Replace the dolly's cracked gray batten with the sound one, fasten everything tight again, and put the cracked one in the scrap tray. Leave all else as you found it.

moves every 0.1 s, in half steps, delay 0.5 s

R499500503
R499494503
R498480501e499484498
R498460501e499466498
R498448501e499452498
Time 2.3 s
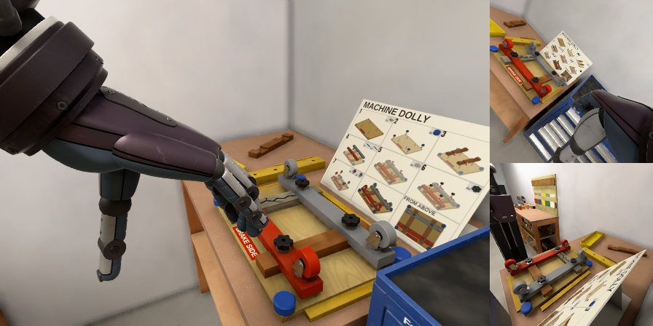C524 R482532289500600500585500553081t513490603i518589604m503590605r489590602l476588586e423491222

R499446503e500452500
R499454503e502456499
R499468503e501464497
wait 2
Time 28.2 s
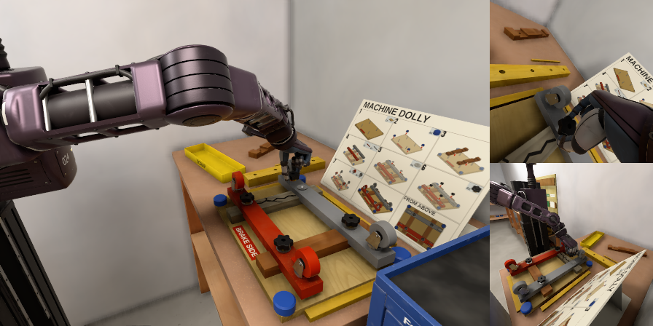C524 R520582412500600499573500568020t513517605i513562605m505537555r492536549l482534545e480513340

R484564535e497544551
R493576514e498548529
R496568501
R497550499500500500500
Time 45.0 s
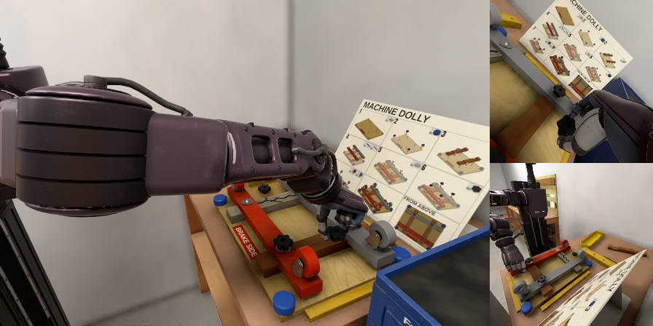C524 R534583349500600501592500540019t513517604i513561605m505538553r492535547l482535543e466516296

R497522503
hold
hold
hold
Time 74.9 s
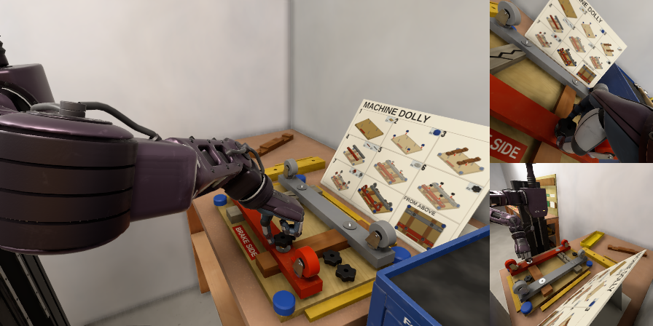C524 R509588356499600500596501529019t513516604i513559605m505537559r492534553l483533548e462520291

hold
Rm500501498r500501499l500501499
hold
hold
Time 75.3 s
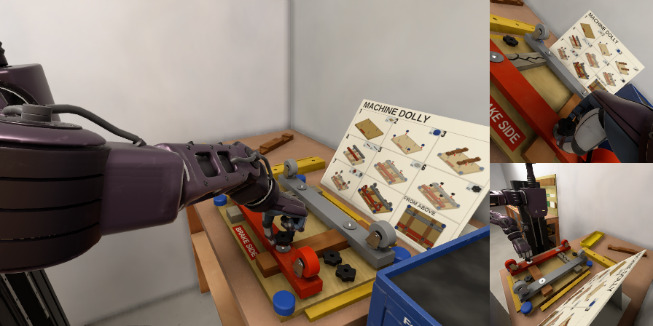C524 R509587356501600500587499550019t513516604i513559605m505537556r492533550l482533545e460519288

R499500503
Rr500501499
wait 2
R504484505500502500500
R516472507500506500500
R542470518500512500500t500514497r499501499
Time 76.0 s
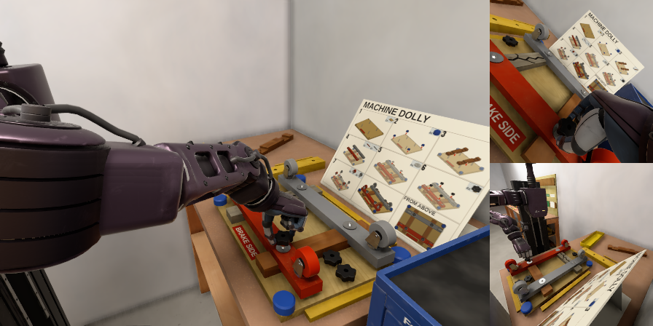C524 R509587356501600500587499549020t513516604i512559605m505538553r492534548l482535543e460519288

R568480529498516501500e540482553
R581498537500518500500e548484567
R581514535500518500500
R557534525500512500500
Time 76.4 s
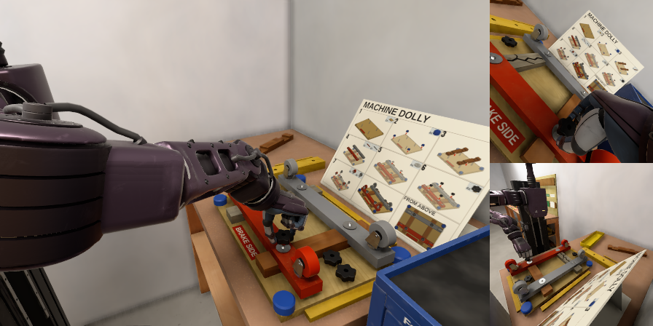C524 R510585356500600500587499549020t513516604i512559605m505538553r492535547l482535543e460519288

R532550515
R510550504
R501538502
R498520501
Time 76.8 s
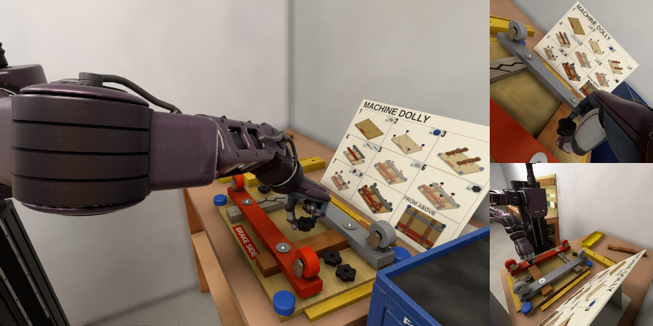C524 R522583361500600500592500540020t513516604i512559605m505538553r491536547l482535543e466516296

hold
hold
R498498501
hold
